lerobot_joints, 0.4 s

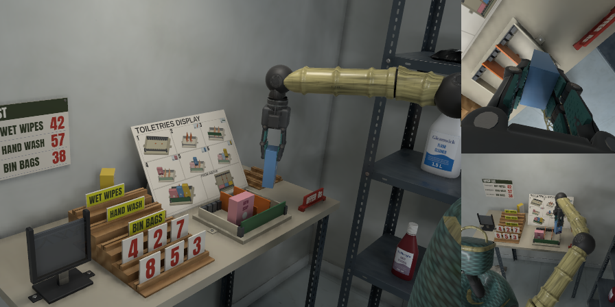R joints 118 6 66 66 124 85 82, 852 120 212, 0 0 -100, -49 -87 0, 35. Torso joints 538. Base. Camera -384 630 659, 90 -27 -33, -26 -96 7
{"j1.pos": 118.4, "j2.pos": 5.7, "j3.pos": 65.7, "j4.pos": 66.1, "j5.pos": 124.2, "j6.pos": 84.6, "j7.pos": 81.8, "grip.pos": 31, "t1.pos": 537.7, "forward.pos": 0.0, "left.pos": 0.0, "turn_left.pos": 0.0}

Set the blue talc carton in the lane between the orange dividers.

{"j1.pos": 122.6, "j2.pos": 2.3, "j3.pos": 63.3, "j4.pos": 70.8, "j5.pos": 129.3, "j6.pos": 80.9, "j7.pos": 113.8, "grip.pos": 26, "t1.pos": 537.5, "forward.pos": -0.1, "left.pos": 0.0, "turn_left.pos": 0.0}
